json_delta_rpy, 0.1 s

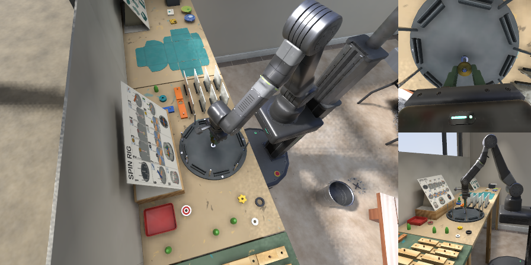R 477 45 96, 0 0 -100, 18 -98 0, 33. Base. Camera 692 405 917, -17 -45 -88, -95 31 2

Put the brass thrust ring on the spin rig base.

{"arm": {"position": {"x": 0.1, "y": 0.0, "z": -0.6}, "grip": 0.21}}
